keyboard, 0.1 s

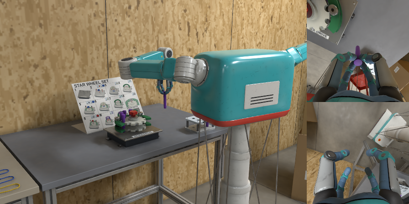R 630 492 1895, 1 100 0, -96 1 -27, 56, tips 0 -35 123, 34 0 123, 0 35 123, -34 0 123. L 61 414 1786, 1 100 -1, -42 1 91, 13, tips 0 13 122, 13 0 122, 0 -13 122, -14 0 122. Base. Camera 1494, 0 25 97, 100 0 0

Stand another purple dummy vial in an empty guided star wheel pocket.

R> x1 L> a21 r3 s7 q3 x13
